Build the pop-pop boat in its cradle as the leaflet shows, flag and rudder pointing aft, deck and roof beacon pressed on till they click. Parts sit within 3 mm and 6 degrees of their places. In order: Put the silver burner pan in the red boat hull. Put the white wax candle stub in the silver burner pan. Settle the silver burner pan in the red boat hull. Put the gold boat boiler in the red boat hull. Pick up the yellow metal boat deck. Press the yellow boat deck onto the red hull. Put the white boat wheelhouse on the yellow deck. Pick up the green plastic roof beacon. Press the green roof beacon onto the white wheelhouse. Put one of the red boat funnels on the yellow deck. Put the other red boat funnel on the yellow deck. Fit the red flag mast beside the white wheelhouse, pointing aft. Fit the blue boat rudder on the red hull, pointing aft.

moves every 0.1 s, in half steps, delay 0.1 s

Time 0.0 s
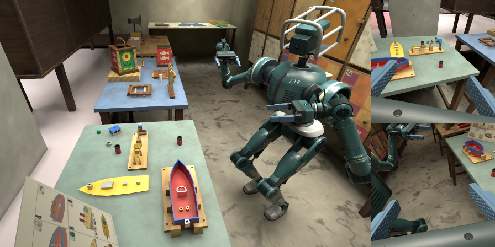C532 R565590538510529405401500490110e583642611 L577593410406524524528513595110e670642385

hold
R500496500 L500496500
R500488500e500488500 L500488500e500488500
R500476500e502476500 L500478500e500476502
R500466500e501466498 L500466500e500466502
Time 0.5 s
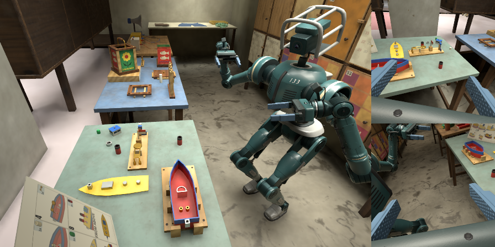C532 R565588538510529405401500490110e583641611 L577591410406524524528513595110e670641385

R500458500e500458500 L500456500e500456498
R500450500e497450503 L500448500e497450495
R500450500e497450503 L500450500e497450495
R500456500e499456502 L500458500e500458498
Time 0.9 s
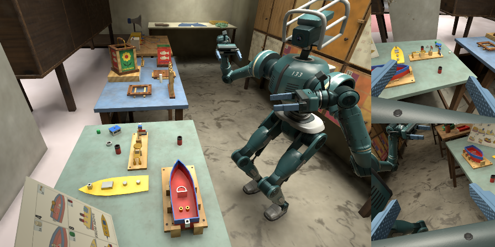C532 R565578538510529405400500490110e583632611 L577581410406524524528513595110e669631385

R500460500e500460500 L500460500e500460500
R500458500e500460500 L500458500e500458500
R500458500e500458500 L500458500e500458500
R500458500e500458500 L500458500e500458500
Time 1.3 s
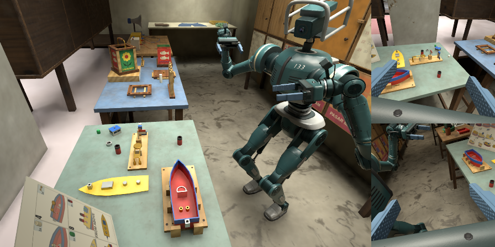C532 R565568538510529405401500490110e582622612 L577572410406524524528513595110e669622384

R500458500e500460500 L500458500e500458500
R500460500e500460500 L500460500e500460500
R500464500e501464498 L500464500e500464502
R500462500e502462500 L500462500e500462502
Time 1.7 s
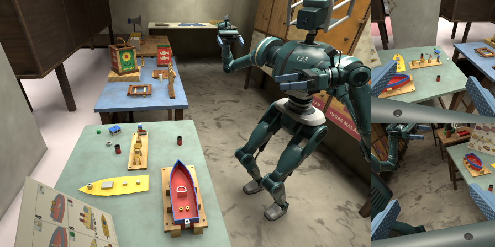C532 R565559538510529405401500490110e582613612 L577563410406524524528513595110e669613384

R500460500e500460500 L500460500e500460500
R500460500e500460500 L500460500e500460500
R500460500e500460500 L500460500e500460500
R500462500e502462500 L500462500e500462502
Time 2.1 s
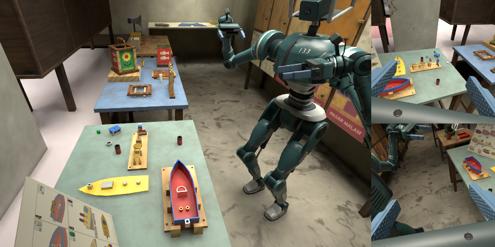C532 R565551538510529405401500490110e582604612 L577554410406524524528513595110e669604384

R500468500e505468495 L500468500e503468505
R500480500e505480495 L500480500e504478507
R500492500 L500492500
hold
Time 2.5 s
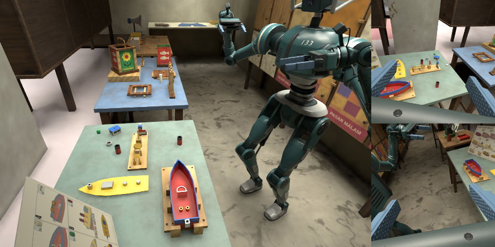C532 R565545538510529405401500490110e583597611 L577548410406524524528513595110e670597385

hold
hold
hold
R480526494506508501460 L507524494500498490500
R458556489511516502460 L514550490497496480500
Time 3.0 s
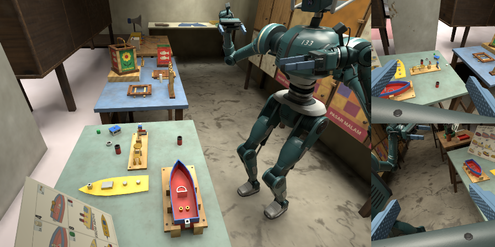C532 R565545538510529405401500490110e583597611 L577548410406524524528513595110e670597385

R446574488513520501460 L520566489495494472500
R438582488516524500460 L521576487496492468500
R435588487518524498463 L523580484498492466500
R437586486518524498500 L523580486498494467500
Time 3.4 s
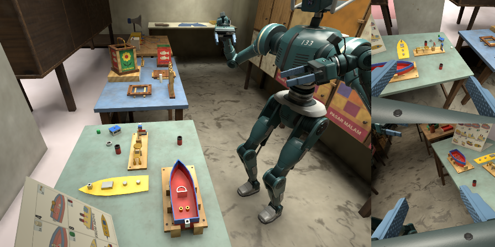C532 R554560536496538408400500505078e588603610 L581562408411542520526510596110e677596386

R436586489516526498500 L525580486498494467500
R436586489516526498500 L525578486500494465500
R438586488518526498500 L525578486500492465500
R436586489517526496500 L525576486500492467500
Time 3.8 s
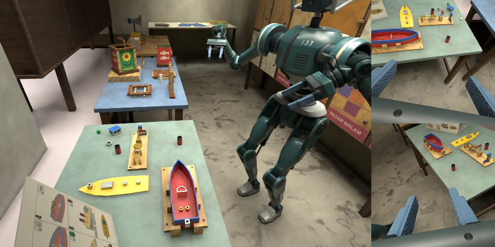C532 R540579533480549415403501523050e593606610 L587580405424563515524505597110e683595386

R436586491516526496500 L522564489500494473500
R438586490515526494500 L517550492501496479500
R438586490517526494500 L509526496501498487500
R438582490515524494500e481506480 L504508499
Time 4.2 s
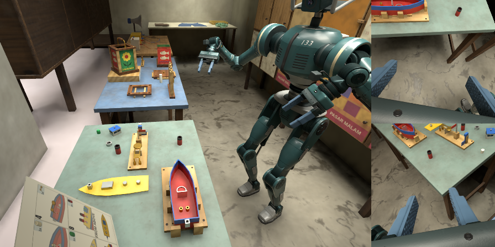C532 R526598530468560427409501541050e593606609 L592594402438578512519500598110e687593386

R447570492513522495500e482512476 Le497504503
R459554493509518496500
R477530497505510497500
hold
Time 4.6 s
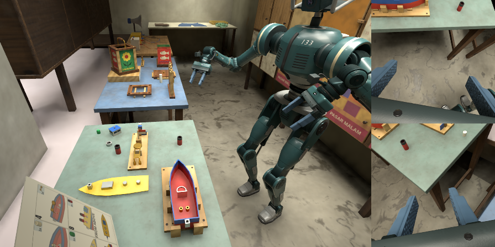C532 R514614528460568439416500555050e589608605 L592595402440579512519500598110e687594387

R500500500
hold
hold
B504502500
B511505500
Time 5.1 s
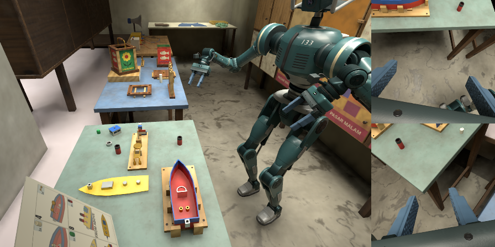C532 R513615528460569440417500556050e588608604 L592595402440579512519500598110e687594387

B519508500
L497502497 B527511500
B534514500
B541517500
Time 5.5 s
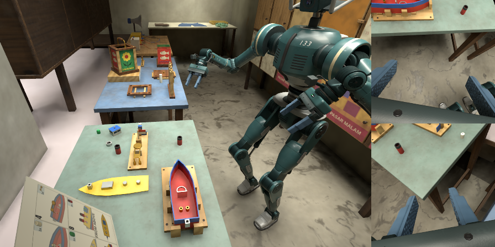C532 R508615522460569440417500556050e583608598 L586595396440579512519500598110e681594380

B547520500
B551522501
B555524501
B559525500
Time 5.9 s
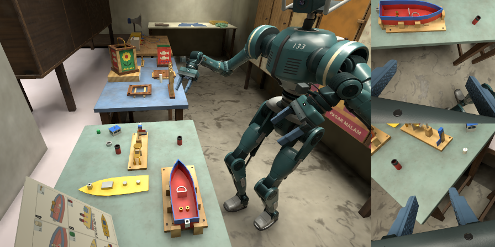C532 R493615506460569440417500556050e568608582 L571595380440579512519500598110e666594365

B562526500
B563526500
B563527500
B563527500
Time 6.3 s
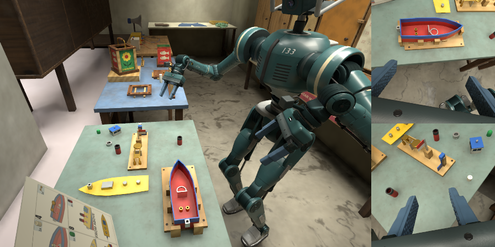C532 R472615485460569440417500556050e547608561 L551595358440579512519500598110e646594343

B562526501
B560525501
B556524500
B551522500
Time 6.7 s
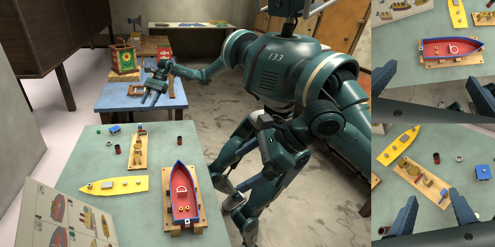C532 R452615463460569440417500556050e527608539 L531595336440579512519500598110e626594321

B546520500
B541517500
B534514500
B527511501
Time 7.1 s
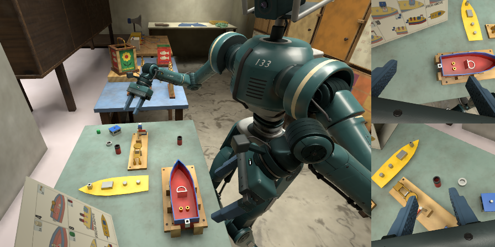C532 R437615446460569440417500556050e511608522 L516595320440579512519500598110e610594305

B519508500
B512505500
hold
hold
